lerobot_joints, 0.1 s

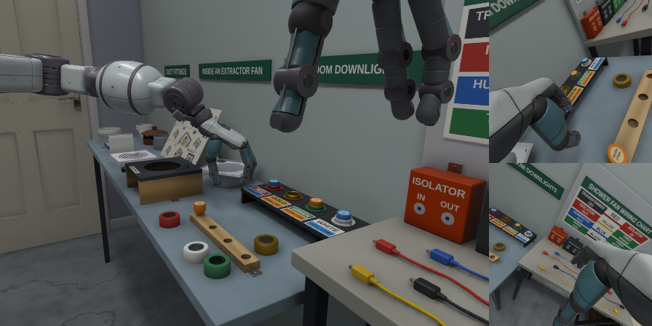R joints 41 108 9 132 90 -66 48, 551 -369 356, 0 0 -100, 100 0 0, 119, tips 21 -14 152, 30 130 154, 6 130 155. L joints 119 61 -96 113 68 -49 30, 740 212 106, 3 -1 -100, -87 50 -3, 47, tips 22 -24 153, 29 -92 154, 6 -92 154. Torso joints 386. Base. Camera 332 -561 379, 49 83 -25, 86 -50 1
{"right_j1.pos": 41.0, "right_j2.pos": 108.3, "right_j3.pos": 9.4, "right_j4.pos": 132.0, "right_j5.pos": 90.3, "right_j6.pos": -65.5, "right_j7.pos": 47.7, "right_grip.pos": 100, "right_thumb_x.pos": 21.3, "right_thumb_y.pos": -13.6, "right_thumb_z.pos": 151.9, "right_index_x.pos": 29.9, "right_index_y.pos": 129.6, "right_index_z.pos": 153.6, "right_middle_x.pos": 5.7, "right_middle_y.pos": 130.3, "right_middle_z.pos": 154.5, "left_j1.pos": 119.4, "left_j2.pos": 61.0, "left_j3.pos": -96.0, "left_j4.pos": 112.6, "left_j5.pos": 67.7, "left_j6.pos": -48.6, "left_j7.pos": 29.9, "left_grip.pos": 40, "left_thumb_x.pos": 21.5, "left_thumb_y.pos": -24.1, "left_thumb_z.pos": 152.7, "left_index_x.pos": 29.5, "left_index_y.pos": -92.0, "left_index_z.pos": 154.2, "left_middle_x.pos": 5.7, "left_middle_y.pos": -91.9, "left_middle_z.pos": 154.3, "t1.pos": 385.9, "forward.pos": 0.0, "left.pos": 0.0, "turn_left.pos": 0.0}

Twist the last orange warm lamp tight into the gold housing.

{"right_j1.pos": 41.4, "right_j2.pos": 108.5, "right_j3.pos": 9.7, "right_j4.pos": 131.8, "right_j5.pos": 90.8, "right_j6.pos": -65.7, "right_j7.pos": 47.5, "right_grip.pos": 100, "right_thumb_x.pos": 21.2, "right_thumb_y.pos": -13.5, "right_thumb_z.pos": 151.9, "right_index_x.pos": 30.0, "right_index_y.pos": 129.5, "right_index_z.pos": 153.6, "right_middle_x.pos": 5.7, "right_middle_y.pos": 130.2, "right_middle_z.pos": 154.5, "left_j1.pos": 120.0, "left_j2.pos": 63.5, "left_j3.pos": -97.0, "left_j4.pos": 121.9, "left_j5.pos": 56.3, "left_j6.pos": -55.5, "left_j7.pos": 49.5, "left_grip.pos": 40, "left_thumb_x.pos": 21.4, "left_thumb_y.pos": -24.2, "left_thumb_z.pos": 152.7, "left_index_x.pos": 29.7, "left_index_y.pos": -92.1, "left_index_z.pos": 154.1, "left_middle_x.pos": 5.7, "left_middle_y.pos": -91.8, "left_middle_z.pos": 154.4, "t1.pos": 381.5, "forward.pos": 0.0, "left.pos": 0.0, "turn_left.pos": 0.0}
